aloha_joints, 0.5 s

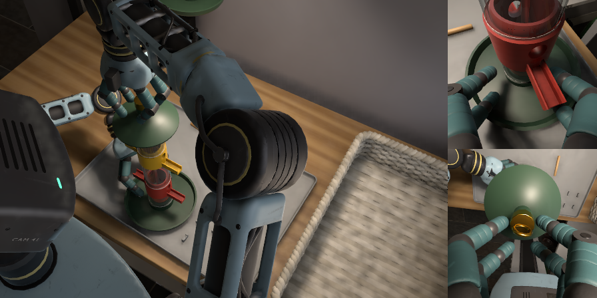R joints 140 -6 -107 75 144 -87 152, 363 104 362, 0 0 -100, 16 -99 0, 31, tips 18 -24 131, 19 24 131, -19 18 129, -19 -18 129. L joints 29 50 -44 94 105 -79 3, 395 143 36, -26 -72 -64, -94 34 0, 60, tips 19 38 131, 19 -38 131, -19 -38 131, -19 38 131. Torso joints 686. Base. Camera -5 -303 970, 50 31 -81, 54 -84 1
[0.505, 0.874, -0.769, 1.649, 1.834, -1.384, 0.058, 0.53, 0.019, 0.038, 0.131, 0.019, -0.038, 0.131, -0.019, -0.038, 0.131, -0.019, 0.038, 0.131, 2.444, -0.100, -1.862, 1.311, 2.508, -1.514, 2.653, 0.28, 0.018, -0.024, 0.131, 0.019, 0.024, 0.131, -0.019, 0.018, 0.129, -0.019, -0.018, 0.129, 0.686, 0.000, 0.000, 0.000]

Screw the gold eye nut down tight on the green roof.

[0.496, 0.870, -0.773, 1.641, 1.830, -1.377, 0.046, 0.54, 0.019, 0.038, 0.131, 0.019, -0.038, 0.131, -0.019, -0.039, 0.132, -0.019, 0.042, 0.132, 2.268, -0.026, -1.697, 1.316, 2.287, -1.618, 1.509, 0.29, 0.019, -0.024, 0.131, 0.019, 0.024, 0.131, -0.019, 0.023, 0.130, -0.019, -0.023, 0.131, 0.686, 0.000, 0.000, 0.000]
